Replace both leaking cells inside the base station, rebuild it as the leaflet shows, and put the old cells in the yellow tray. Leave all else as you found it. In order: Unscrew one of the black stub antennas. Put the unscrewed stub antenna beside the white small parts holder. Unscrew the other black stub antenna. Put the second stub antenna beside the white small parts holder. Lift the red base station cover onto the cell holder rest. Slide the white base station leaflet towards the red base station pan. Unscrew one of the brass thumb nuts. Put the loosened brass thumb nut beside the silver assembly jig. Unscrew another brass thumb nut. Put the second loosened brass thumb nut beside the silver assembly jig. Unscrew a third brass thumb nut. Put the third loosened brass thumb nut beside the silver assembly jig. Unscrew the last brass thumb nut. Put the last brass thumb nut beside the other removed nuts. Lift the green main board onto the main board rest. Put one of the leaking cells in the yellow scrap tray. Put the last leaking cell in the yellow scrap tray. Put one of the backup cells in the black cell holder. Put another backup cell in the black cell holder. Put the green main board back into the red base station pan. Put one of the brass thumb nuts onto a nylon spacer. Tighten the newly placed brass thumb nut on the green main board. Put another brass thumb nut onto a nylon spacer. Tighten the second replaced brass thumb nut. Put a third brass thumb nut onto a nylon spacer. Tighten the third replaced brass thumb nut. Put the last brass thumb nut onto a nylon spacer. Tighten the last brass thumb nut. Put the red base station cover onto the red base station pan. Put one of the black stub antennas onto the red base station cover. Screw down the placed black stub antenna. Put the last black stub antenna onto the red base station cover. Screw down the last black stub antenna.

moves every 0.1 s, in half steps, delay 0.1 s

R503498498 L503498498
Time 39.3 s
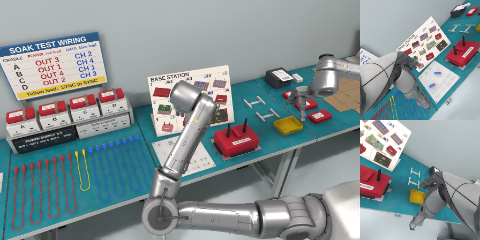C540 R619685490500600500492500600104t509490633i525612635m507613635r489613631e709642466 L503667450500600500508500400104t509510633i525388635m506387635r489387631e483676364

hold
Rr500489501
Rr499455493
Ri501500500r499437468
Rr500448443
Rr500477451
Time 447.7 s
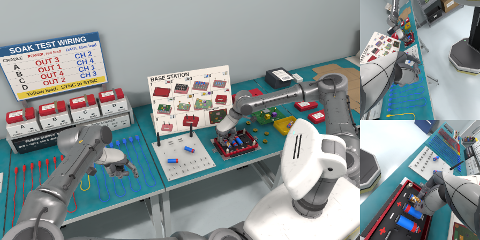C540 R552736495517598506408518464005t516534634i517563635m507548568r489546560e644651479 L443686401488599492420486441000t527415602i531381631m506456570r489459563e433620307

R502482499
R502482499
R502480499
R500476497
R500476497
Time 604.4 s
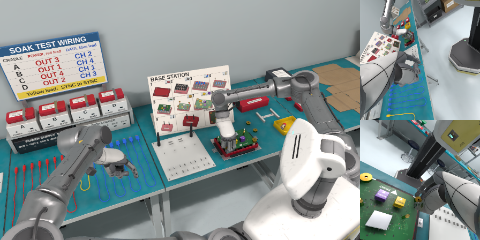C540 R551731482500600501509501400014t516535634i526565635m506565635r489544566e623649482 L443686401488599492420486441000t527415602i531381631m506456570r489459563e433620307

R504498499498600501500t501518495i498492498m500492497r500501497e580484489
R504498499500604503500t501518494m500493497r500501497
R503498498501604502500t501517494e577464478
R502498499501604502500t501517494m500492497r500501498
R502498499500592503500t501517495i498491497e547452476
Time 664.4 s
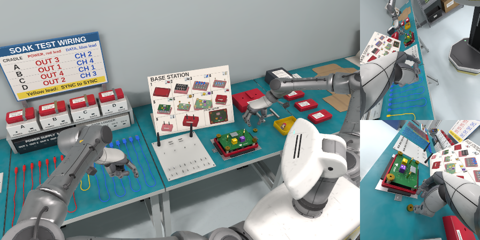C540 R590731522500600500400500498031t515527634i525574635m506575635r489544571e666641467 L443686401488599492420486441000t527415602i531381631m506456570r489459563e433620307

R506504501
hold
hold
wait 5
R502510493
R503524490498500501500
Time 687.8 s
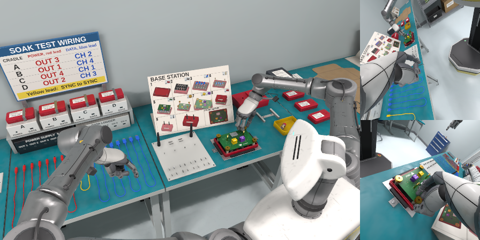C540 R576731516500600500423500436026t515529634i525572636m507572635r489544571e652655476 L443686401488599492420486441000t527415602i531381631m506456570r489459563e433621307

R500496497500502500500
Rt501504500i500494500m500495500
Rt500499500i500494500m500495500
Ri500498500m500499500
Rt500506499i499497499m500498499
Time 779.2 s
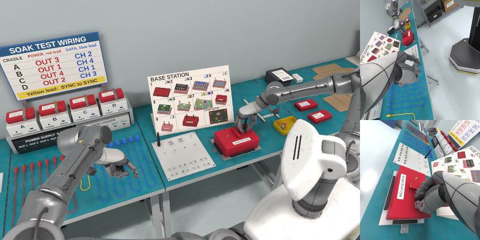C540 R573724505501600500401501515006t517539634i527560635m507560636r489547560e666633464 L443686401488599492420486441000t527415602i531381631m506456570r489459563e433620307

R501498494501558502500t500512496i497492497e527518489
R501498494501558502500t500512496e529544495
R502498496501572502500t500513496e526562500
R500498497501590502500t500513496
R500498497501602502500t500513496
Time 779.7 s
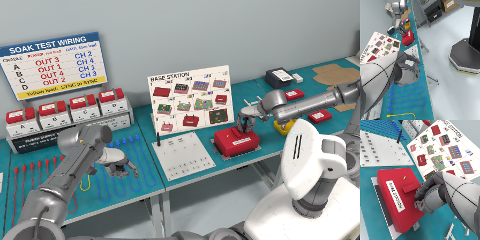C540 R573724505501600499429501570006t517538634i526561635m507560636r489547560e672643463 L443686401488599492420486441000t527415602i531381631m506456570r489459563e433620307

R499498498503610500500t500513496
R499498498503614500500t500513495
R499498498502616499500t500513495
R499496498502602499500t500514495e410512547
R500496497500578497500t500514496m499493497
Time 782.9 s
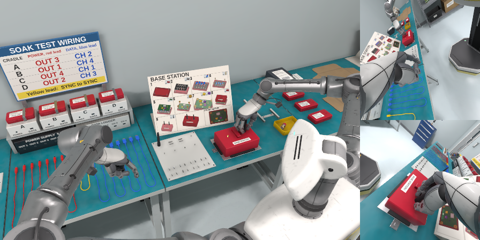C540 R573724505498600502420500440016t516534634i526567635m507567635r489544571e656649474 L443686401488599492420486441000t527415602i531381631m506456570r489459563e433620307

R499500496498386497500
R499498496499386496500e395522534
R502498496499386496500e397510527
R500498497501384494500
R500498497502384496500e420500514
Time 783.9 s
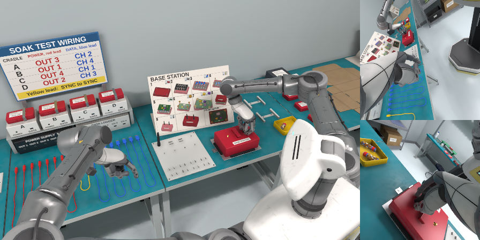C540 R573724505499600499570500428017t516534634i526567635m507567635r489544571e625650482 L443686401488599492420486441000t527415602i531381631m506456570r489459563e433621307

hold
hold
Rt500502500i500498500m500497500
Rt501504500i500496500m500495500
Rt501504500i500496500
Rt500499500i500496500m500495500
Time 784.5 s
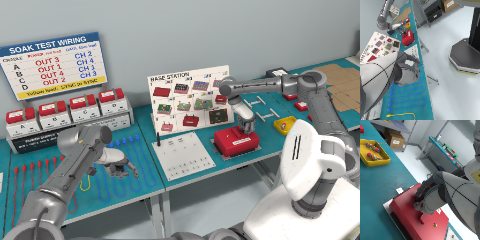C540 R573724505500600499570499429012t516536634i526564635m507564635r489544571e625650482 L443686401488599492420486441000t527415602i531381631m506456570r489459563e433620307

Rt500499500i500496500m500495500
R502498496500502500500t500501500i499500500m500499500
Rt501508498i499498499m500498498
R500500500500504500500t501514496i499496498m500496497r500500497
R502500499500512500500t502517494i499493497m500494496
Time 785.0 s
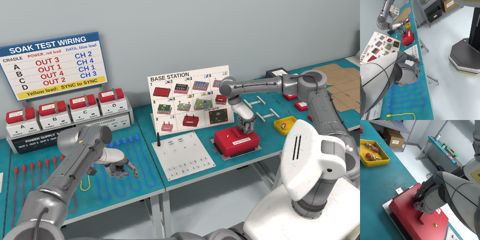C540 R573724505500600499569499428009t516536634i525562635m507561635r489544571e625650482 L443686401488599492420486441000t527415602i531381631m506456570r489459563e433621307

R503498498501526502500t501515495r500500497
R503498498501546502500t501514495i499492497m499494497r500500497
R504498499500564500500t501514496r500500497e514500499
R504498499500586500500t501514496m500495499r500500497
R503498498500604500500t501515495i498493498m500496499r500501497e549494492
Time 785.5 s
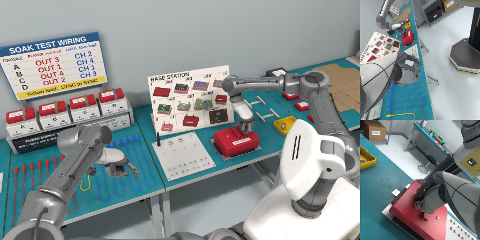C540 R573724505500600500544500410006t516538634i526561635m506559634r489544566e628650482 L443686401488599492420486441000t527415602i531381631m506456570r489459563e433620307

R503498498498612501500t501514495m500497499r500501497
R503498498500614503500t501515495r500501497e579488482
R503498498500614503500t500515495r500501498
R503498498500614503500t500514495e588474467
R503498498500614503500t500514495r500502499
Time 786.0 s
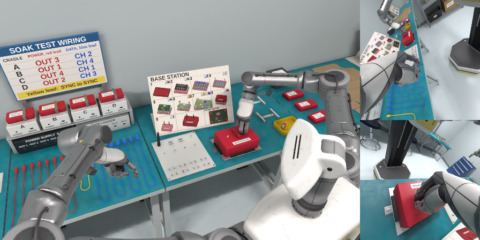C540 R573724505500600500442500419006t517538634i526562635m506559634r489545561e650645475 L443686401488599492420486441000t527415602i531381631m506456570r489459563e433620307

R502498496501612502500t500514495e578462457
R503498498501602502500t500514495
R502498499501594502500t500514496e543458464
R502498499502584503500t500514496i498492497e525454470
R500498497502570503500t500513496
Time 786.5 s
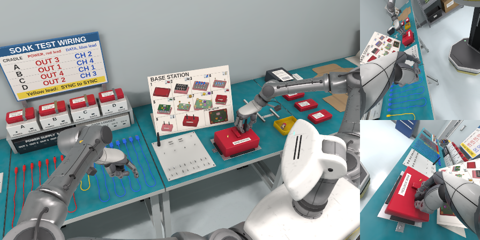C540 R573724505502600500400502497006t517539634i526562635m506559634r489547560e665634465 L443686401488599492420486441000t527415602i531381631m506456570r489459563e433620307

R499498496502558503500t500513495m500497499e519492485
R499498496500554503500t499514495e528526491
R499500493500558503500t499514495e532550496
R501500494501572502500t499514495e526558500
R500498497503586500500t499514495
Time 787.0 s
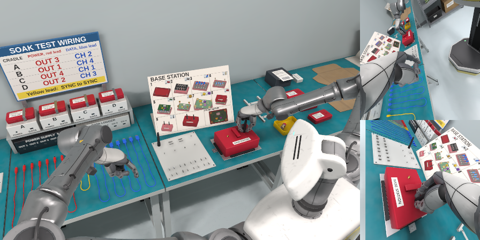C540 R573724505501600499413501550006t517539634i525561635m506561635r489547560e671640463 L443686401488599492420486441000t527415602i531381631m506456570r489459563e433620307

R499498498503598500500t499513496m500494498
R499498498501606502500t499513496
R500498500501596502500t499513495
R503498500502574499500t499514495i499496498m500492496
R504498499500544497500t499513496i499497499m499491496
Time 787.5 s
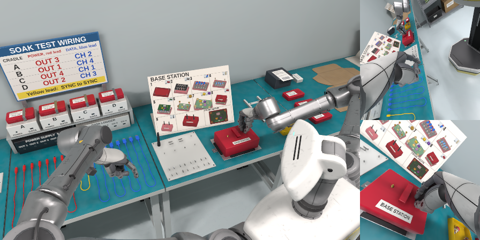C540 R573724505499600500479500598006t517538634i525559634m507563636r489547560e663646470 L443686401488599492420486441000t527415602i531381631m506456570r489459563e433620307

R504498499500518497500t499514495
Rt498510497i499498499m500495498
Rt498511497i499497499m500495498
Rt498513495i499495498m500494497
R502500499t500522491i498490496m499490495r500499501
R502500499500502500500t500527488i498488495m499487493r500499500
R502498499500510500500t500527488
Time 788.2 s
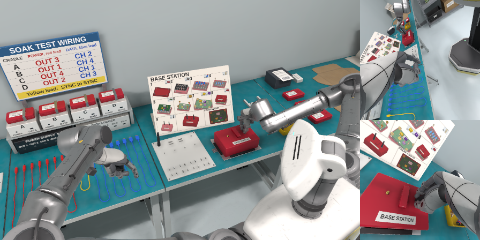C540 R573724505500600500492500600005t517539634i526560634m506561635r489546561e661647471 L443686401488599492420486441000t527415602i531381631m506456570r489459563e433620307

R503498500500520500500t500527489
R501498502500526500500t500526489m500487494
R500498500500528500500t500527488
R502498499500528500500t500527488
R500498500500526500500t500527489
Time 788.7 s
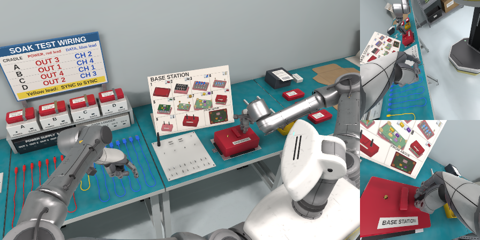C540 R573724504500600500511500599005t517539634i527559634m507561635r489546560e656648474 L443686401488599492420486441000t527415602i531381631m506456570r489459563e433620307

R500498500500518500500t500527488
Rt500527488
Rt500527488
R502498499500502500500t500527488
Rt500527488
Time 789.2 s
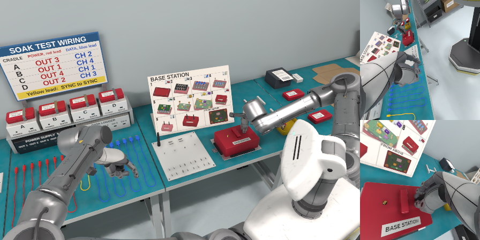C540 R573724505500600500521500598005t517539634i527559634m507561635r489546560e654648475 L443686401488599492420486441000t527415602i531381631m506456570r489459563e433620307

Rt500523490i497491496m499488494
Rt500510497i499496499m499495498
Rt500499500i500501500m499500500
R500496500m500501500
R502494499500500500500i500501500
R502474499t500500499i500501500m501501500e500480497
R502448499t500499500i500502500m500502500
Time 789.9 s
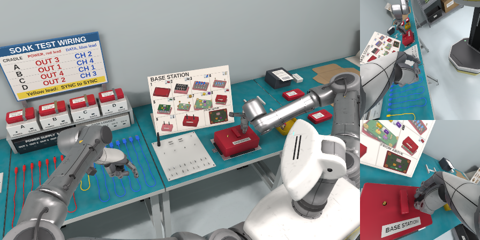C540 R573723505500600500521500598009t516537634i527561635m508563636r489546560e654647474 L443686401488599492420486441000t527415602i531381631m506456570r489459563e433620307

R500422497t499496500i500505500m500506500r500499502
R500410497i499506500r500499506
R480416498t500498501i499505501m499503500r500499506
R454432496r500499506
R419460494r500499505e418480525
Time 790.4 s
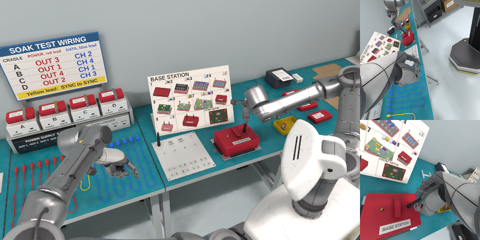C540 R570704504500600500521500598019t516533634i526568635m507569636r489545566e652638473 L443686401488599492420486441000t527415602i531381631m506456570r489459563e433620307

R394484491r500499504
R377496489
R376500487500498500500
R376500487501484502500
R379504487501468502500i499500500e405510508
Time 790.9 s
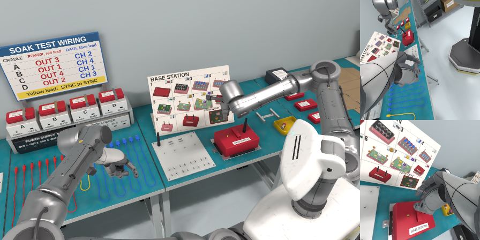C540 R541701502501600500520500598019t516533635i526568635m507569636r489544571e623638480 L443686401488599492420486441000t527415602i531381631m506456570r489459563e433620307

R380508489501444502500e427512504
R380512489500424503500e447520503
R380516489500410503500e462526504
R381518491500402503500
R381518491501398504500
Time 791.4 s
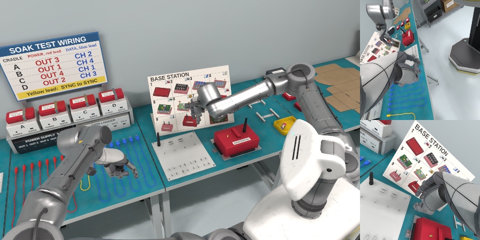C540 R512703500502600499469501595019t516533635i525568635m507569636r489544571e609641481 L443686401488599492420486441000t527415602i531381631m506456570r489459563e433620307

R381518491499400506500
R387516491499404506500e433524491
R391514493499406506500e417524484
R407518494501420507500
R426532496499438506500
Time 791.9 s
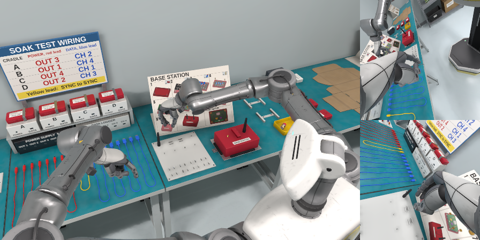C540 R478709497502600499405502530019t516533635i525568635m507569636r489544571e587649478 L443686401488599492420486441000t527415602i531381631m506456570r489459563e433620307

R456540499501460504500
R484540499
R501526502
R506510501
hold
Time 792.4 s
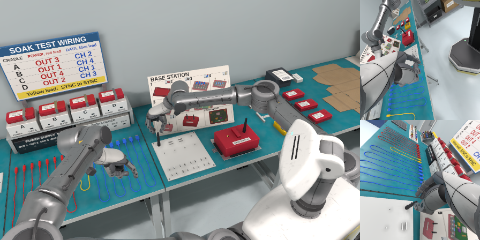C540 R470717497501600499400501506019t516533635i525568635m507569636r489544571e580657476 L443686401488599492420486441000t527415602i531381631m506456570r489459563e433620307

R503500498
hold
hold
hold
hold
R504500499
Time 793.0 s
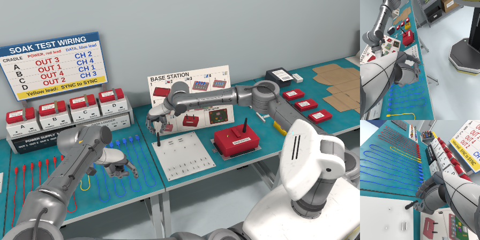C540 R470718497500600500400500507019t516533635i525568635m507569636r489544571e580657476 L443686401488599492420486441000t527415602i531381631m506456570r489459563e433620307

R504516499
R503534500
R503544500
R506542501501498502500e493522498
R506536501
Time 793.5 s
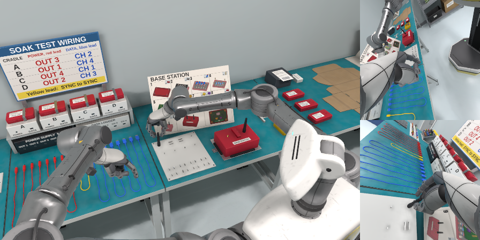C540 R470726497500600499400500506019t516533635i525568635m507569636r489544571e580661476 L443686401488599492420486441000t527415602i531381631m506456570r489459563e433620307

R504528499
R503526498
R502524499
R502526499
R503526498
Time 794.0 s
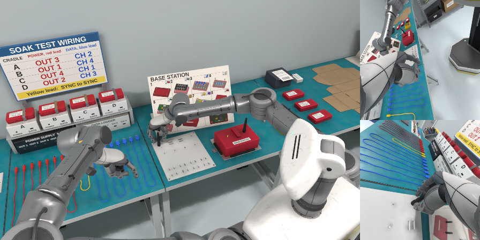C540 R470734498500600500400500506019t516533635i525568635m507569636r489544571e579666476 L443686401488599492420486441000t527415602i531381631m506456570r489459563e433620307

R504524499
R504520499
R504512499
hold
hold
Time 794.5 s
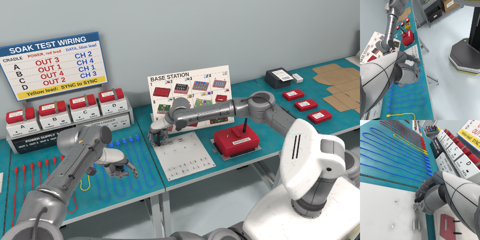C540 R470738497500600500400500506019t516533635i525568635m507569636r489544571e579669475 L443686401488599492420486441000t527415602i531381631m506456570r489459563e433620307

hold
R502498499
Rt501503500i500498500m500497500
Rt501507500i500495500m500494500
Ri500495500m500494500
Rt501506500i500495500m500494500
Rt500500499m500494499
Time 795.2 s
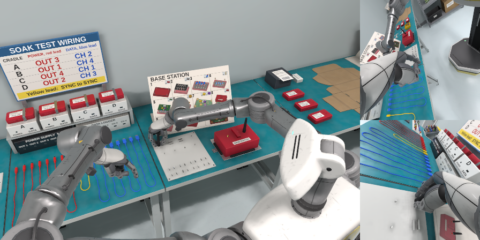C540 R470739498500600500400500506010t516537635i525564636m507563636r489544571e579669475 L443686401488599492420486441000t527415602i531381631m506456570r489459563e433620307

Rt501505498i500498499m500498498
Rt501512496i499496498m500496497r500500499
Rt502516495i499495498r500500497
Rt501514496m500495498
Rt501513496r500500497
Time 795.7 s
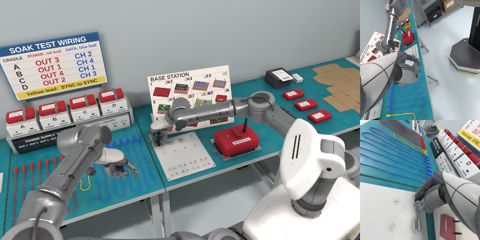C540 R470739498500600500400500506007t517539634i525563635m507561635r489544569e579669475 L443686401488599492420486441000t527415602i531381631m506456570r489459563e433620307

Rt501513496r500500497
Rt501513496i499494498r500500497
R503496498t501513496r500500497
R503488498t501515495m499494497r500501497
R502478499t501515495i499493498r500501497
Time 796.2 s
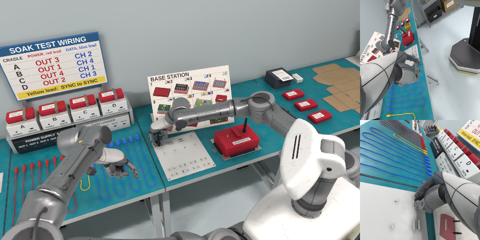C540 R470739497500600500400500506007t517539634i526562635m507561635r489544565e579669475 L443686401488599492420486441000t527415602i531381631m506456570r489459563e433620307

R502470499t501515495
R503466498t501517494i498493497m500493497r500501498
R503462498t501516495
R503462498t501516495r500501499
R503474500t501516495r499501499
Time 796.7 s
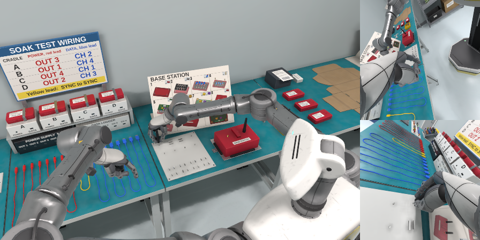C540 R470732497500600500400500506006t517540634i526563635m507561635r489545561e580665476 L443686401488599492420486441000t527415602i531381631m506456570r489459563e433620307

Rt501515495
Rt501515494i499492497
Rt501515494
Rt501515495
Rt501515495
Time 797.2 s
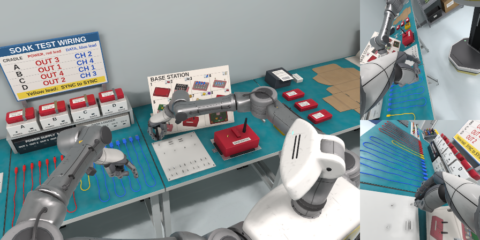C540 R470729498500600500400500506005t517540634i526562635m507561635r488546560e580663476 L443686401488599492420486441000t527415602i531381631m506456570r489459563e433620307

Rt501515495
R506498498t501516495
Rt501515495
Rt501515495
Rt501515495
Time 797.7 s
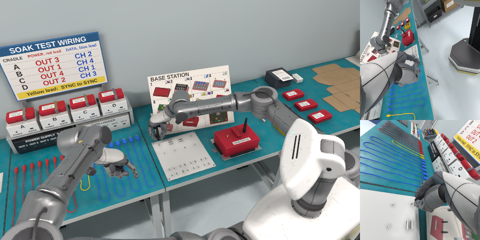C540 R470729497500600500400500506005t517540634i526562635m507561635r488546560e580663476 L443686401488599492420486441000t527415602i531381631m506456570r489459563e433620307

Rt501515495
Rt501515495e488482497
Rt501515495e481456492 Le499502508
R502494499t501515495e473442488
Rt501515495e471438482
Rt501515495e468444479
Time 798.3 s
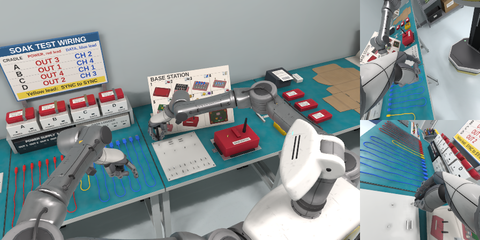C540 R470729497500600500400500506005t517540634i526562635m507561635r488546560e577652474 L443686401488599492420486441000t527415602i531381631m506456570r489459563e433620307

Rt501515495e467452477
Rt501515495e466460476
Rt501515495e472476481
Rt501515495
Rt501515495
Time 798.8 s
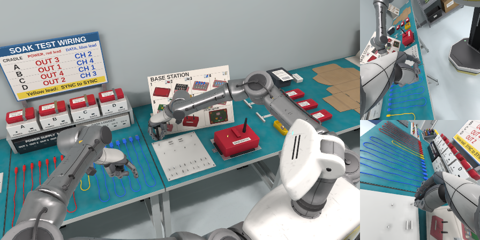C540 R470728497500600500400500506005t517540634i526562635m507561635r488546560e571642470 L443687401488599492420486441000t527415602i531381631m506456570r489459563e433620307

Rt501515495
Rt501515495
R506494498t501515495
R522478498t501515495
R543458500500498500500t501515495
